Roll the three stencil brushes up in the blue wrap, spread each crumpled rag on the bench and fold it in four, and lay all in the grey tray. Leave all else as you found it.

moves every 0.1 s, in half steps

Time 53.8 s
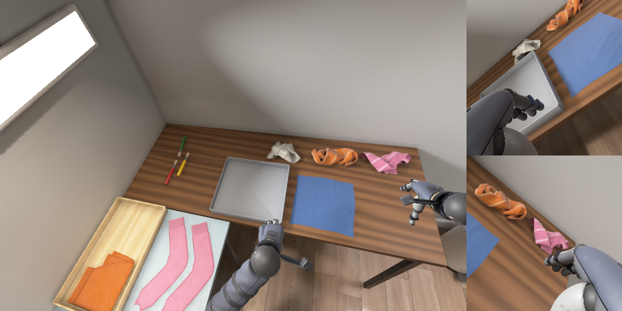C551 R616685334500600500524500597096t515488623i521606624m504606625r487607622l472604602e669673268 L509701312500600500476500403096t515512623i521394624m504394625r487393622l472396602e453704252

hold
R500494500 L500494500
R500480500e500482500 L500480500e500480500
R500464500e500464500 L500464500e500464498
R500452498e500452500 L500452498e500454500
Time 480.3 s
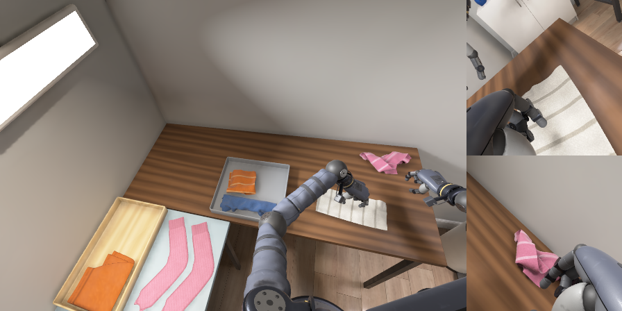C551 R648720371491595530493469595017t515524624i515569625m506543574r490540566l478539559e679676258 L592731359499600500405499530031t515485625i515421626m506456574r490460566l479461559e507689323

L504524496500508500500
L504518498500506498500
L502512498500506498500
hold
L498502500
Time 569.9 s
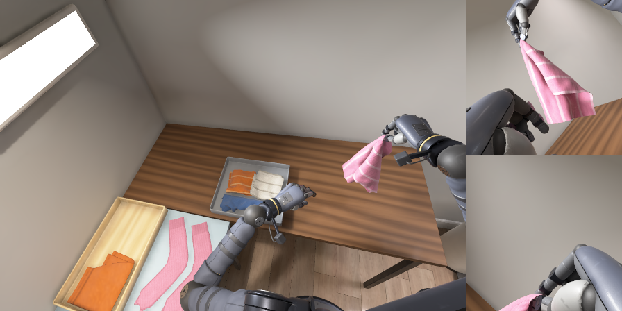C551 R597640371490586550498450587000t516542625i517552626m506545563r490543556l478541551e648671299 L542693348563571532437571468017t515476624i515431625m507457574r490460566l478461559e442701274

hold
hold
hold
hold
hold
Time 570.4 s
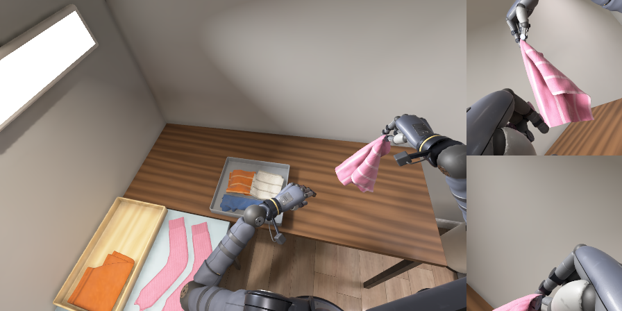C551 R597640371490586550498450587000t516542625i517552626m506545563r490543556l478541551e648671299 L542693348563571532437571468017t515476624i515431625m507457574r490460566l478461559e442701274

hold
hold
hold
hold
hold
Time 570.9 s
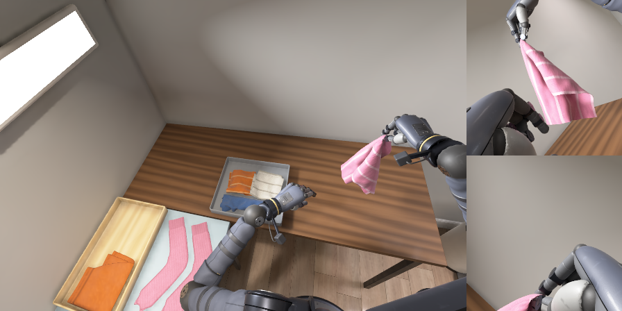C551 R597640371490586550498450587000t516542625i517552626m506545563r490543556l478541551e648671299 L542693348563571532437571468017t515476624i515431625m507457574r490460566l478461559e442701274

hold
hold
hold
hold
hold
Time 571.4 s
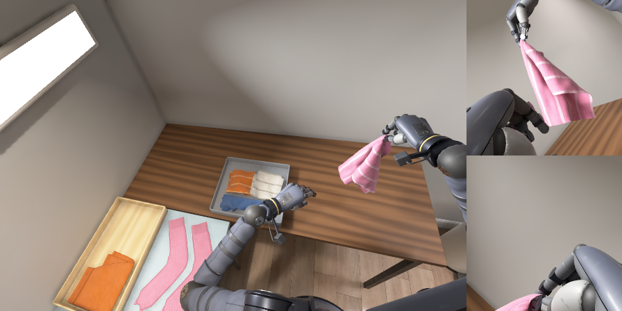C551 R597640371490586550498450587000t516542625i517552626m506545563r490543556l478541551e648671299 L542693348563571532437571468017t515476624i515431625m507457574r490460566l478461559e442701274

hold
hold
hold
hold
hold
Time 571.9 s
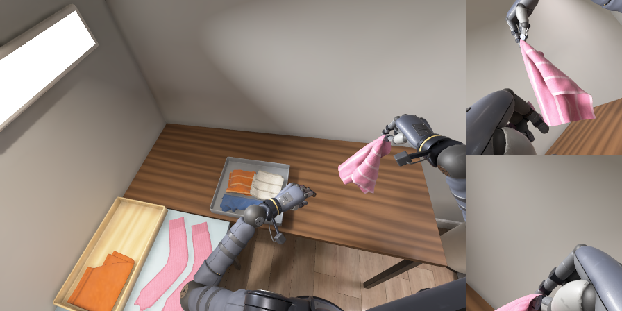C551 R597640371490586550498450587000t516542625i517552626m506545563r490543556l478541551e648671299 L542693348563571532437571468017t515476624i515431625m507457574r490460566l478461559e442701274

hold
hold
hold
hold
hold
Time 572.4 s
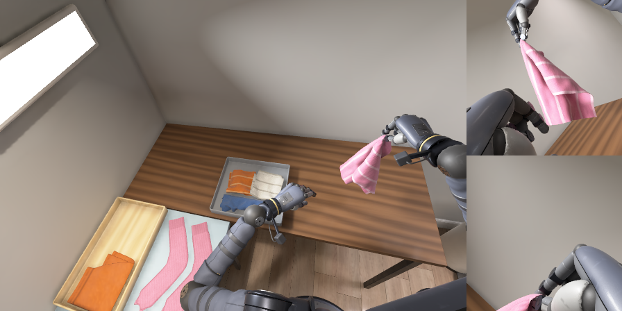C551 R597640371490586550498450587000t516542625i517552626m506545563r490543556l478541551e648671299 L542693348563571532437571468017t515476624i515431625m507457574r490460566l478461559e442701274

hold
hold
hold
hold
hold
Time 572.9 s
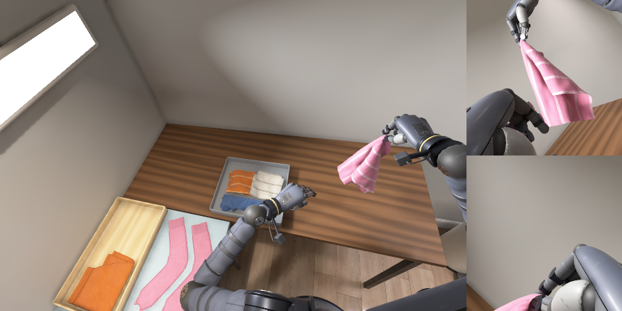C551 R597640371490586550498450587000t516542625i517552626m506545563r490543556l478541551e648671299 L542693348563571532437571468017t515476624i515431625m507457574r490460566l478461559e442701274

hold
hold
hold
hold
hold
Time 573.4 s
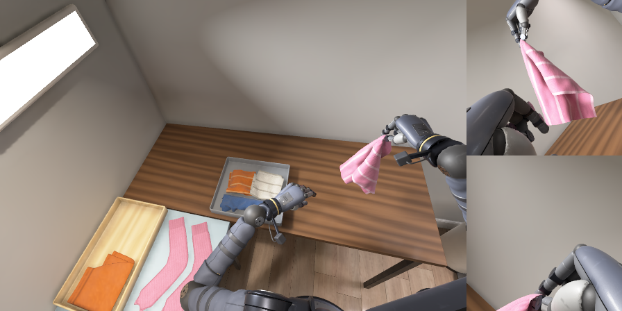C551 R597640371490586550498450587000t516542625i517552626m506545563r490543556l478541551e648671299 L542693348563571532437571468017t515476624i515431625m507457574r490460566l478461559e442701274

hold
hold
hold
hold
hold
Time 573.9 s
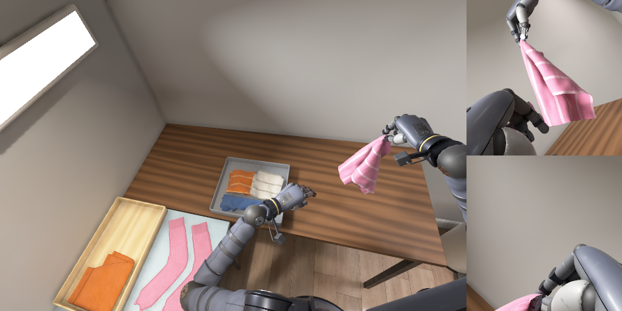C551 R597640371490586550498450587000t516542625i517552626m506545563r490543556l478541551e648671299 L542693348563571532437571468017t515476624i515431625m507457574r490460566l478461559e442701274

hold
hold
hold
hold
hold
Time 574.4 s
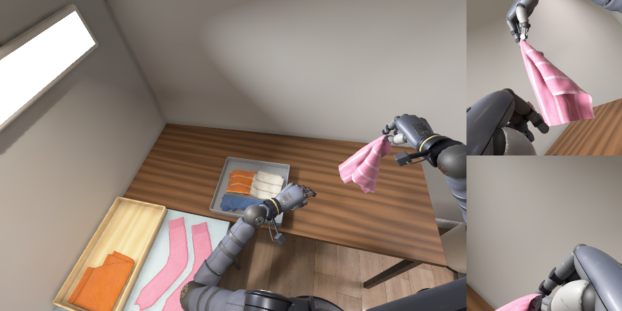C551 R597640371490586550498450587000t516542625i517552626m506545563r490543556l478541551e648671299 L542693348563571532437571468017t515476624i515431625m507457574r490460566l478461559e442701274

hold
hold
hold
hold
hold
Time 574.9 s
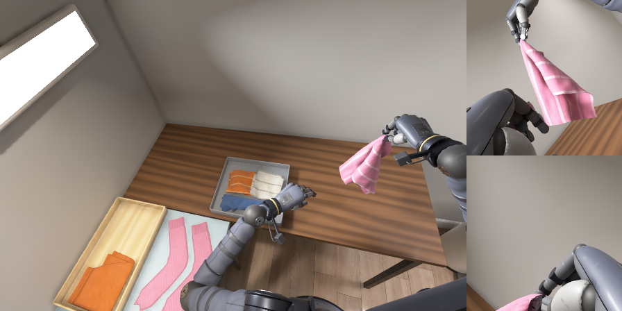C551 R597640371490586550498450587000t516542625i517552626m506545563r490543556l478541551e648671299 L542693348563571532437571468017t515476624i515431625m507457574r490460566l478461559e442701274

hold
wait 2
R498498500500498500500 L500500500494500496500
R498498502500496500500 L500498502486498491500
R496498502500494500500 L498498502479496485500
R496498504500492500500 L498500504473496481500
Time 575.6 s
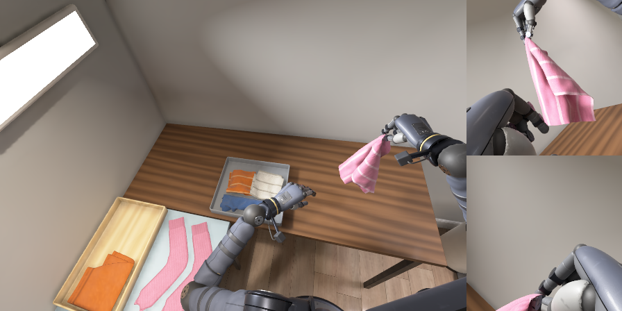C551 R596640371488586549495450586000t516542625i517552626m506545563r490543556l478541551e648671299 L542692348567569526442571461017t515476624i515431625m507457574r490460566l478461559e443702274

R494496504500492500500 L498500504469496479500
R494496504500490500500 L498500504469496479500
R494498504500490500500 L498500504469496479500
R496498504500492500500 L498500502469496479500
R496496504500490500500 L498500504469494479500
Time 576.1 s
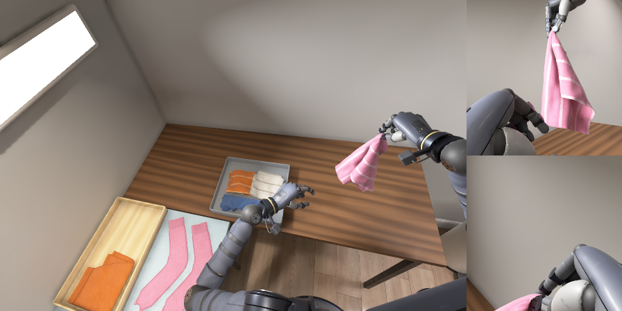C551 R594639372485586548488450586000t515542625i517552626m506545563r490543556l478541551e648671299 L542692349580560510457567439017t515476624i515431625m507457574r490460566l478461559e445704272

R494496504500490500500 L500500504469494479500
R494498504500490500500 L500500504469496479500
R494498504500492500500 L498502504471496481500
R496498502500492500500 L498502504471496481500
R494496502500490500500 L500502502469496479500
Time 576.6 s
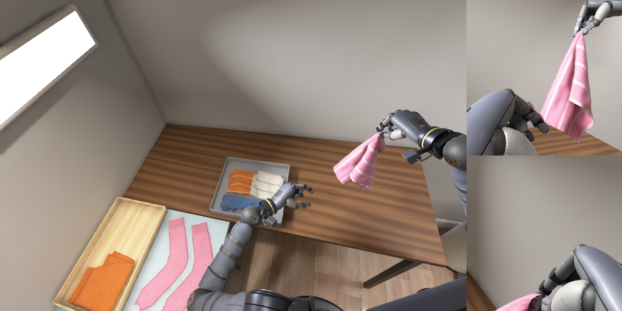C551 R593638373481586547481450584000t515542625i517552626m506545563r490543556l478541551e648671299 L542692349589545499472554420017t515476624i515431625m507457574r490460566l478461559e447707269

R494496504500490500500 L500500502469496479500
R496496506500490502500 L500502504469496481500
R496498504500490500500 L500502504469498481500
R494498504500492500500 L502502504469500481500
R494496504500492500500 L502502504469502481500
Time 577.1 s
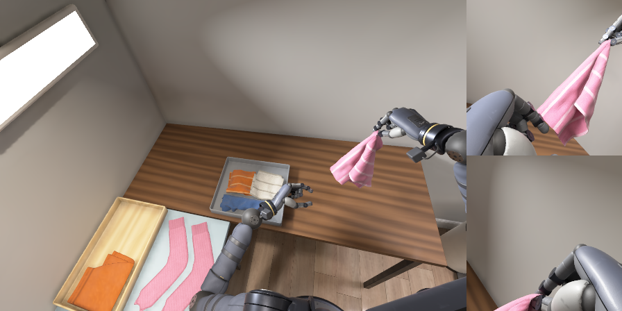C551 R591638374476586545473450582000t515542625i517552626m506545563r490543556l478541551e647670299 L542692350596525491483533407017t515476624i515431625m507457574r490460566l478461559e448708268

R494496504500490500500 L504502504467504481500
R494498504500490500500 L504504504467504483500
R494498504500490500500 L506504504469504483500
R496496504500492500500 L508502504469504483500
R496496504500492500500 L508502506469504481500
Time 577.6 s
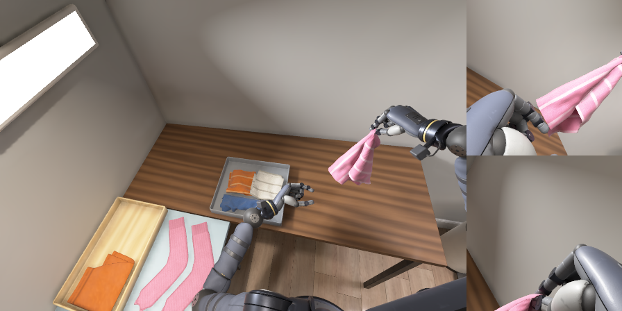C551 R589637375473586542466450580000t515542625i517551626m506545563r490543556l478541551e647669300 L543692351598504483482507402017t515476624i515431625m507457574r490460566l478461559e450709269

R494498504500490500500 L508502504467504481500
R492498504500490500500 L510504504467504483500
R494496504500490500500 L510502504469504483500
R494496504500490500500 L510502504469504483500
R494496504500492500500 L510504504467504483500
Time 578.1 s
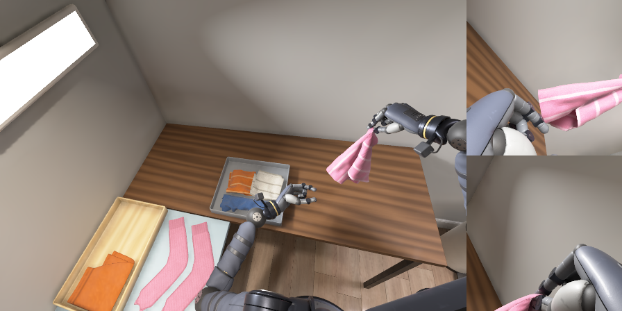C551 R588636376470586540460450577000t515542625i517551626m506545563r490543556l478541551e646668301 L545691352597484481478483404017t515476624i515431625m507457574r490460566l478461559e452710271

R494496504500492500500 L510502504467504481500
R494496504500490500500 L512502504469504481500
R496498504500490502500 L512504504469504483500
R496498504500492502500 L512502506469506485500
R496498504500492500500 L512502506469510485500
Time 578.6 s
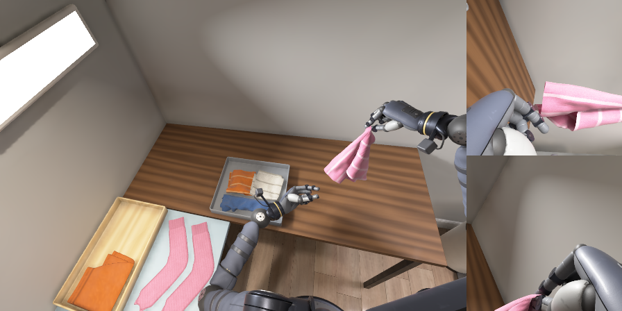C551 R586636378466586537454450573000t515542625i517551626m506545563r490543556l478541551e645667302 L549691354591461486468458415017t515476624i515431625m507457574r490460566l478461559e454711272

R494496504502490500500 L512502506469510483500
R494496504502490500500 L512502506467510483500
R494496502500490500500 L514500507467510483500
R494496502500492500500 L516500509469512485500
R494498504500492500500 L516502507469512485500
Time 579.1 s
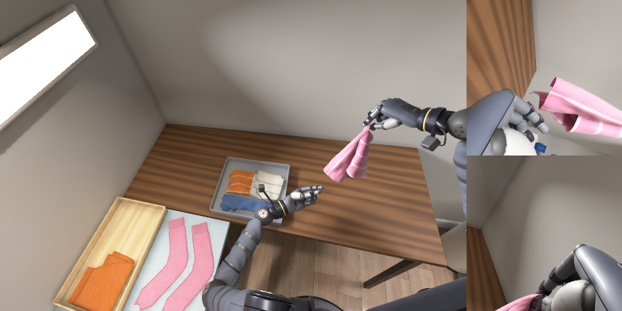C551 R584635378462586534448450569000t515542625i517551626m506545563r490543556l478541551e643666303 L552691356582443491453441434017t515476624i515431625m507457574r490460566l478461559e457712276

R494498506500490500500 L516502509469510485500
R494498504500490500500 L516502509469510483500
R496498504500492500500 L518500509469510483500
R496498504500492500500 L518500509469510483500
R494496504500490500500 L518502509469510485500
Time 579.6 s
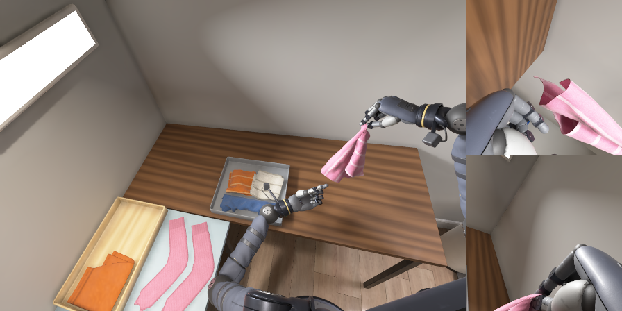C551 R583634379460586531442450564000t515542625i517551626m506545563r490543556l478541551e642665304 L556691359571430503437434458017t515476624i515431625m507457574r490460566l478461559e461713279

R494496502500490500500 L518500509469512485500
R494496502500492500500 L518500509469510485500
R496498502500494500500 L516500507474508487500
R498498502500494500500 L512500506482506491500
L506500504490504496500
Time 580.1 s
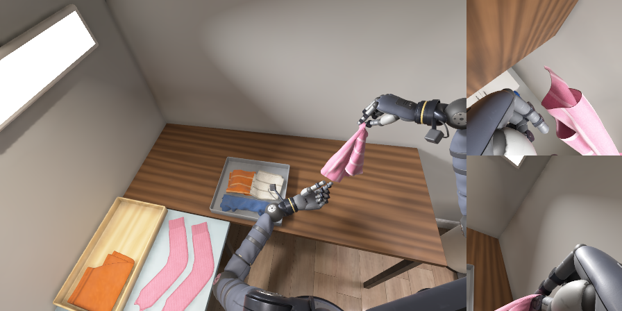C551 R581634380458586528438450560000t515542625i517551626m506545563r490543556l478541551e640663306 L560691362563424515426435480017t515476624i515431625m507457574r490460566l478461559e465714282

hold
hold
hold
hold
hold
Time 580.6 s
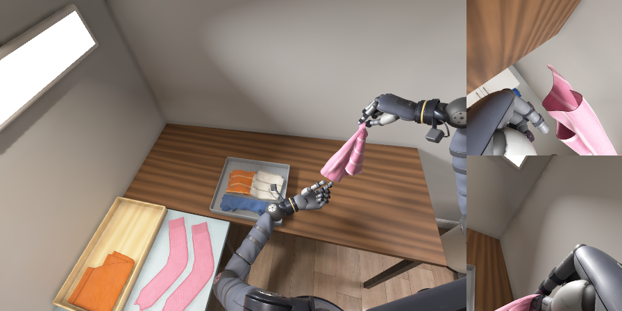C551 R581634380458586528437450560000t515542625i517551626m506545563r490543556l478541551e640663306 L560691362563424516426435481017t515476624i515431625m507457574r490460566l478461559e465714283

hold
hold
hold
R500500500 L506496498
L512492498t500499500i500501500
L520488499500500502500
